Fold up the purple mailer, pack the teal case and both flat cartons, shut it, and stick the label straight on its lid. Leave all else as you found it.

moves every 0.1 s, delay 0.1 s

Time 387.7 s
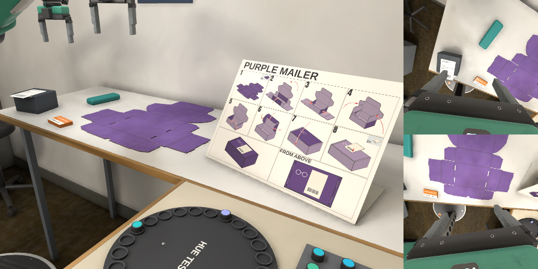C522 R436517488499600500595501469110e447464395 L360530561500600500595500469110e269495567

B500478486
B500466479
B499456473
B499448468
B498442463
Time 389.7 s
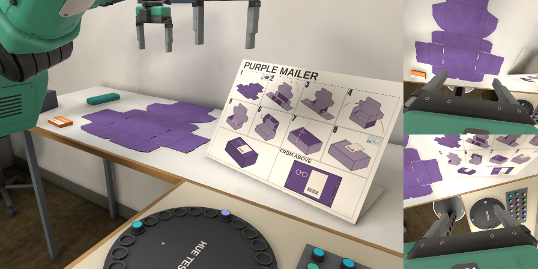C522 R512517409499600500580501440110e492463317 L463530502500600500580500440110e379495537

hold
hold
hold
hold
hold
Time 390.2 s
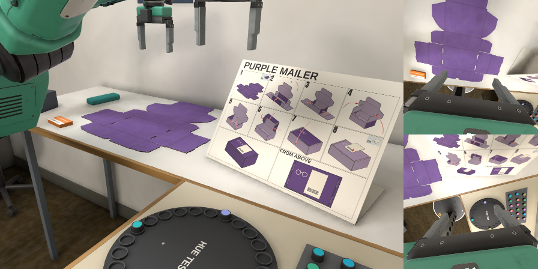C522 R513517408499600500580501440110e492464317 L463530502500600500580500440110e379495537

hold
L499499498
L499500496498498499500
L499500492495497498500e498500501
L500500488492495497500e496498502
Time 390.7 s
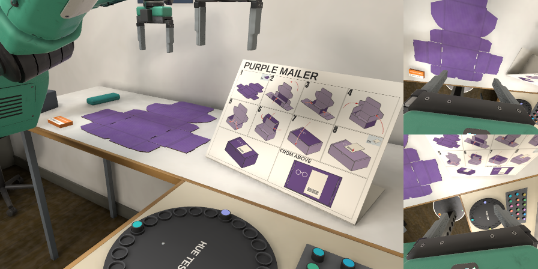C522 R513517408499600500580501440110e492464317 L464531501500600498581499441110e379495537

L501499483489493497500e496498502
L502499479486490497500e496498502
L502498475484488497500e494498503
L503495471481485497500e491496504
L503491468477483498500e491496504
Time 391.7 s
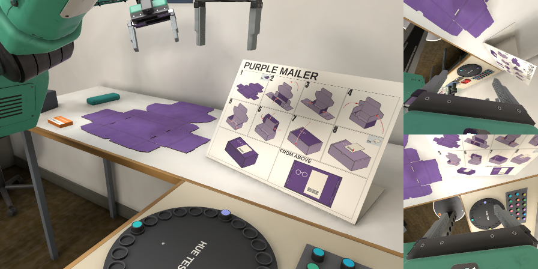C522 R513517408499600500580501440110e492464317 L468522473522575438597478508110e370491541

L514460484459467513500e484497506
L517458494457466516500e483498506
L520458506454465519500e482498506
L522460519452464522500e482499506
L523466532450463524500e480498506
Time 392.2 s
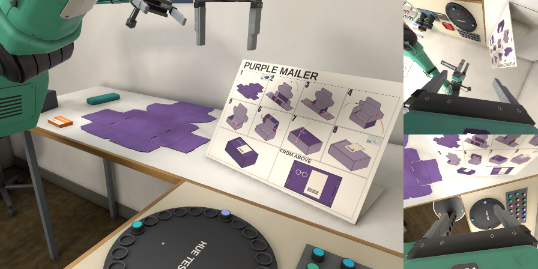C522 R513517408499600500580501440110e492464317 L478502469553530420572534560110e361489544

L522475544449463525500e481497505
L520486556448462526500e482497504
L515499564447462527500
L507514570446461527500
L497527573446460527500
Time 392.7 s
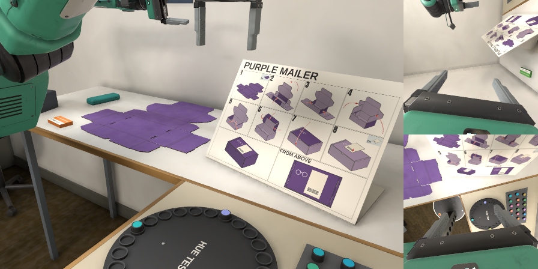C522 R513517408499600500580501440110e492464317 L489494496590506457503598519110e351486547

L487539572448460526500
L476549567450459525500
L464557559453459525500
L454561550455459525500
L446561539458459524500e483498501
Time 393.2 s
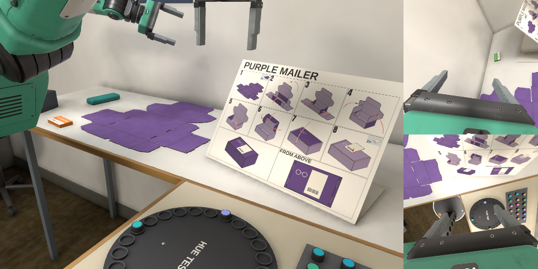C522 R513517408499600500580501440110e492464317 L476522533589544514484558420110e338485549

L442557528462460523500e486496500
L439551519466462522500e486497500
L439544510470464521500e488498500
L440537503473466520500e489499500
L443530497476469519500e491497499
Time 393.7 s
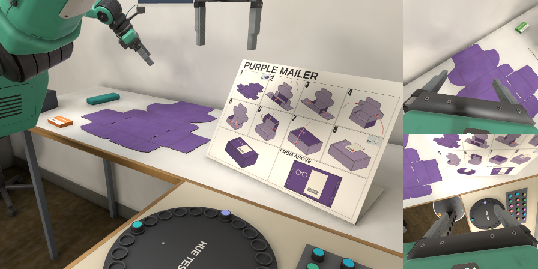C522 R513517408499600500580501440110e492464317 L449546543552582524529509405110e331484549

L447524493479472519500e492500500
L452518490483475518500e494500500
L458513488485479516500e495500500
L463509488488482514500
L469505489490486512500
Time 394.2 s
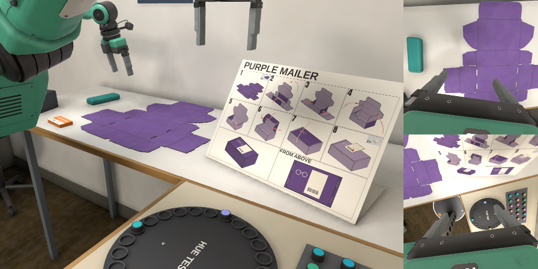C522 R513517408499600500580501440110e492464317 L424557539514599509569497428110e326484549

L476503491492489509500
L483502493495492507500
L489501495497495504500
L494499497498498502500
hold
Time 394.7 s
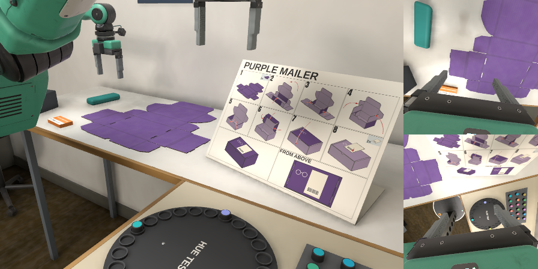C522 R513517408499600500580501440110e492464317 L414558536500600500580500440110e323484549

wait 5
L498499499
hold
hold
L499499500
hold
R499500499501501500500
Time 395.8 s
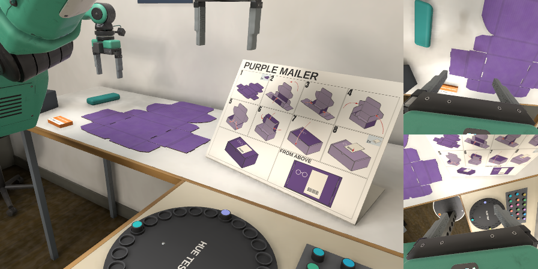C522 R513517408499600500580501440110e492464317 L414558536500600500580500440110e323484549

R500502498501502501500
R501505498502502502500
R502507498503503503500
R503510498504505503500e507520494
R503512498505505504500e508524493
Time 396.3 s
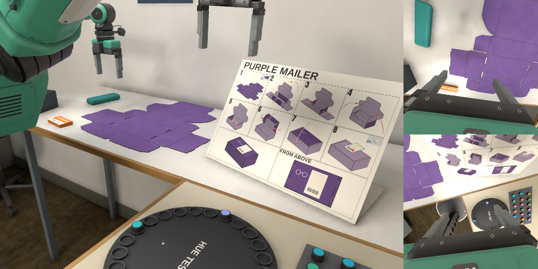C522 R514520408495600505577507436110e494469314 L414558536500600500580500440110e323484549

R502515500505505505500e509526494
R502517502505506506500e510529495
R501520505506506506500e512534497
R500521509506505507500e514536499
R497523513506505508500e516538503
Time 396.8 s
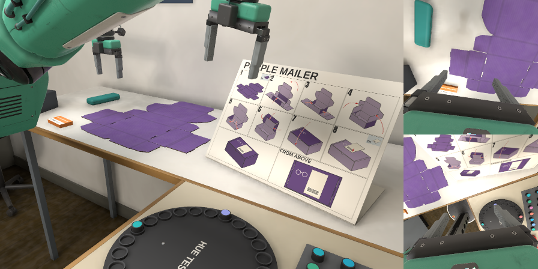C522 R515529409487598515569520431110e497481311 L414558536500600500580500440110e323484549

R495524517505504508500e518540507
R492524522505503508500e520542513
R489524527505502508500e521542517
R486523532504501508500e522539523
R483521535503499508500e523535529
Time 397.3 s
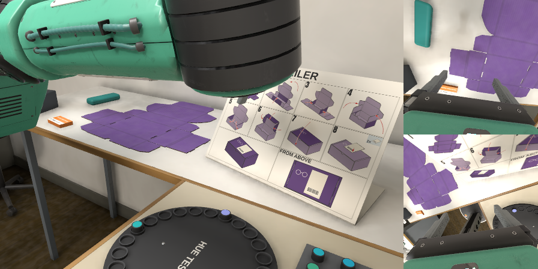C522 R512543422472593525560538430110e508505318 L414558536500600500580500440110e323484549

R479520538502498507500e523531535 Le500500500
R476517541501497505500e524526539
R472514544501496503500e524520547
R470512544499495502500e523513549
R470510540498495501500e519508549
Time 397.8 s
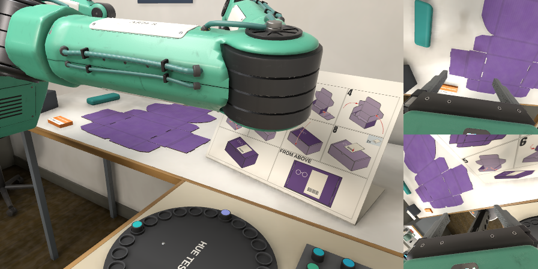C522 R501552442463589525560544433110e518516333 L414558536500600500580500440110e323484549

R470507538498495499500e517499550
R469507535497495498500e515493550
R471505531496495495500e512488551 Le502501500
R474504528496495494500e509483549
R477504524496495493500e506477546 Le502499501
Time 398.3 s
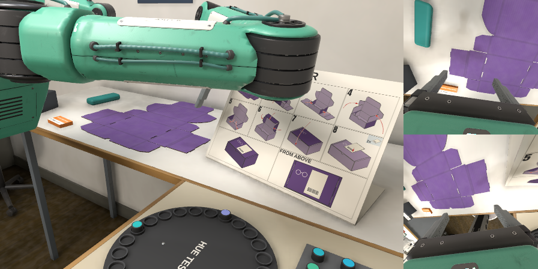C522 R487556461465592516568537437110e526515359 L414558536500600500580500440110e323484549

R480504520496496491500e503474542
R484502517496496490500e500473541
R487502514496497490500e498472536
R491502511497498490500e495471533
R495501509497499490500e494471528
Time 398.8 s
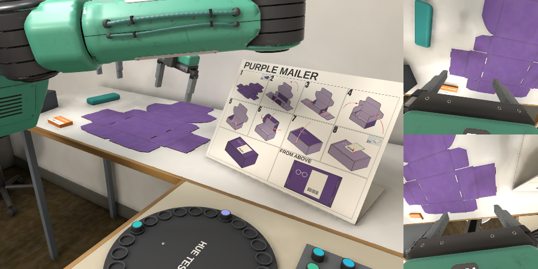C522 R478558471479598506577520440110e528501380 L414558536500600500580500440110e323484549

R498500507497499491500e493474525
R499500506498500491500e493476521
R501500504498500492500e493479517
R501499503498500493500e494483514
R502498502499500495500e494486511
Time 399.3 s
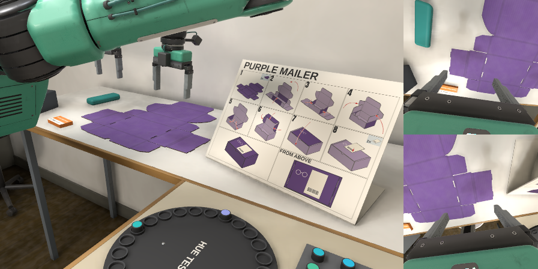C522 R478559474495600501580505440110e525487392 L414558536500600500580500440110e323484549

R501498501500500496500
R501499500500500497500
hold
hold
R499499499
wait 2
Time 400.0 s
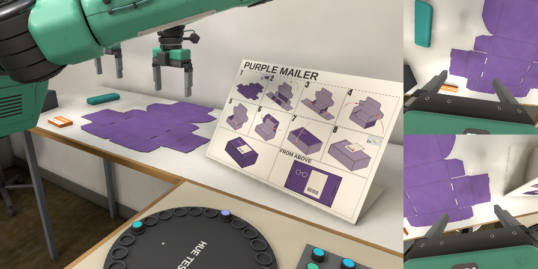C522 R479559475500600500580500440110e523483395 L414558536500600500580500440110e323484549

hold
hold
R499499498
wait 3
R506510513500500501489e499505512 L510515508500500499486
R513522527501500502479e498511521 L520531516499500498473
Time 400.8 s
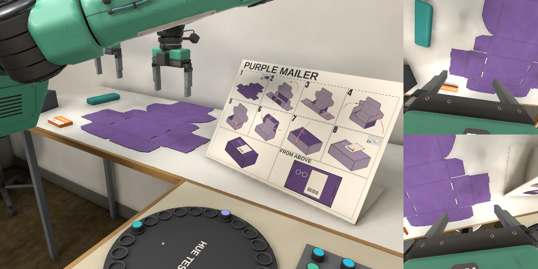C522 R479559475500600500580500440110e523483395 L414558536500600500580500440110e323484549

R516530534501500502500e498517526 L524543520498500498500
R516531533502500502489e498519524 L522544519498500497485
R514532529502500502500e498520523 L519543515499500497500
R513533526502500502489 L516542513499500497490
R512535526 L514539511
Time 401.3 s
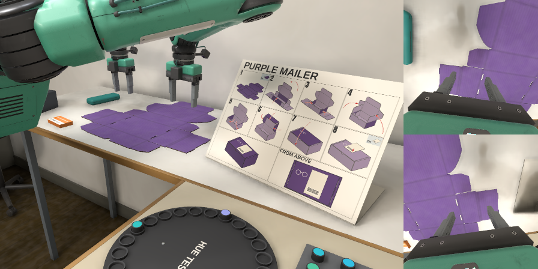C522 R486573490496600502580504440078e522490405 L425578545504600496580495440069e333495551

R511537525502500501493 L512534510500500498500e516522501
R510533522 L507520505e511512500
R508526517 Le505505500
R504514509
hold
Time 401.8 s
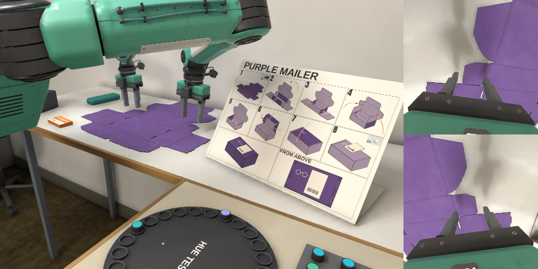C522 R492591502494600503580507440060e520502416 L430593549506600495580493440059e339504552

hold
hold
hold
hold
R496511500 L501510498
R493521500 L501518497
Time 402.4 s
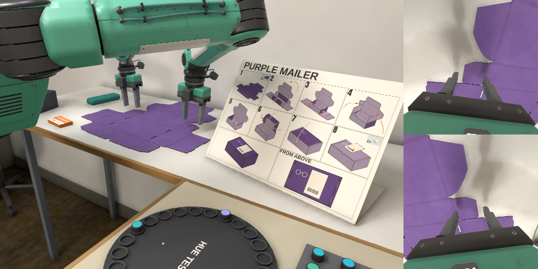C522 R493592503495600504580507440060e520502417 L430592548506600496580492440059e339504552

R494520500 L502517497
R496508501 L502507498
R496501501 L502502497
R495501502 L504502495
R495501503 L506502494
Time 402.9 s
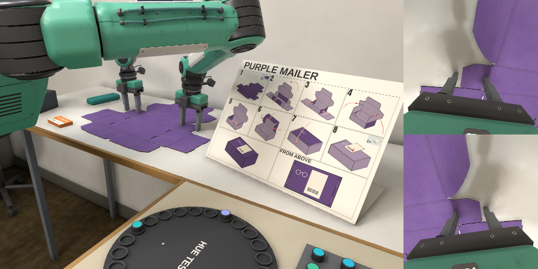C522 R490599504495600504580506440061e519506419 L430598548506600496580493440060e341507552

R495500503 L507501494
R496495502 L505495495e506497499
R497489501e499494501 L504489496
R495483502e498490503 L504483495
R492479503 L505480494
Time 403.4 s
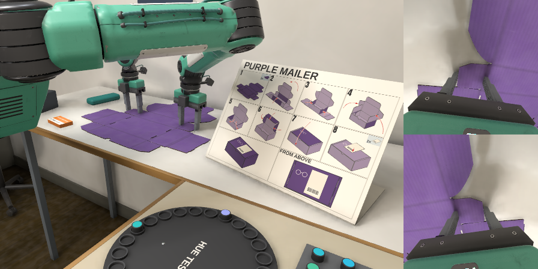C522 R490598505495600503580506440061e519505420 L432597547505600496580494440060e343505551

R490483504 L506483492499500499500
R492487504 L507487493
R498499500 L501499498
R505512495 L494512503
R506519494 L492519504
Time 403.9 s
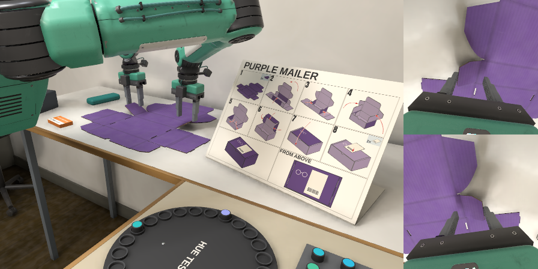C522 R488591506496600503580505440061e518501421 L434590545505600496580494440060e344502551

R504517496 L495517503
R502510498 L497510501
hold
hold
hold
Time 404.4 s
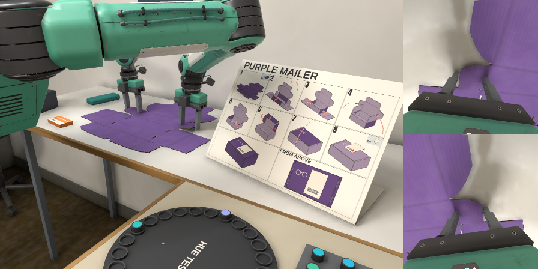C522 R490598504495600504580507440060e519506419 L432597547506600495580493440059e342506551

R496499501 L502499496
R493498503500500500496 L505498494500500500496
R492492503e496497508 L506491493
R490484505501499501492e496492507 L509484492500500499495
R486480508 L512480489499500498500
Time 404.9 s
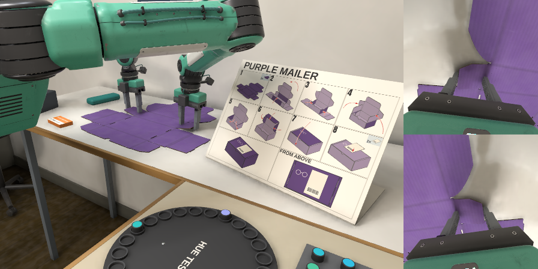C522 R489597505495600503580506440058e519505420 L432596546505600496580494441057e343505551

R482482510502499503494 L516482487498500497494
R481487512502500504500 L517487486498501497500
R484490511503500504497 L516490488498500497497e511497498
R483493511503500504500 L517492487497500495500
R481495511504500505496 L518495486496500494496
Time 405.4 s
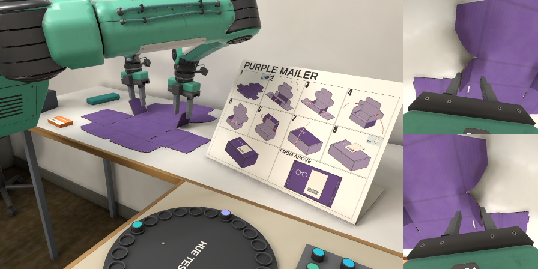C522 R482589510491599506580511441046e517502424 L440587541508599494580490441046e347502550

R478500514506500508500 L519500485494500491500
R478504515508500511500 L521504484492500489500
R478510515509500512500e501522500 L521510484491500488500
R480513514509500511500e500521502 L519514485492500489500
R485514509506500507500 L512515489495500493500e504517499
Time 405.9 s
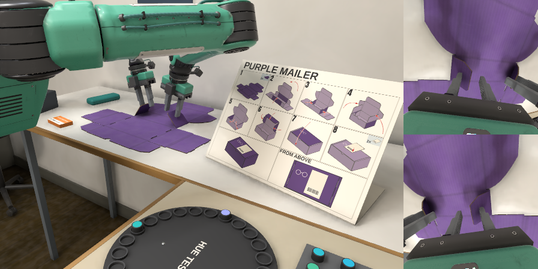C522 R472590517477596517577528443042e517508424 L449589534523596482577471443042e347509551

R492510504e497511505 L506509494e505508499
R499492499499500498500e498498504 L500492499502500501500
R504477495496500495500e498486502 L495476502504500504500
R507464494496500494500 L493464504504500505500
R505466490496500494503 L489466502504500506503
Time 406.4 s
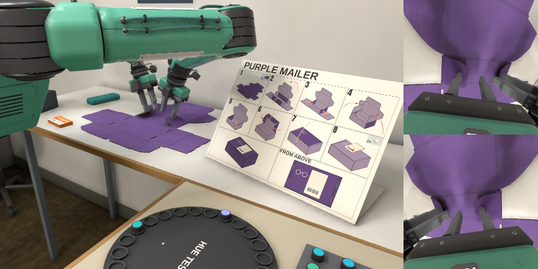C522 R469590520474595519576532443042e516508425 L452589532526595481576468443042e348509550

R500473477496500495500 L478473493504500505500
R495484461497500496504e508482481 L465483483503500504505e479481502
R491494451497500496500e510486476 L457494477503500504500e475484502
R491500450497500496503e510491476 L456501476503500504503
R492509451497500497500e508497479 L456509476502500504500
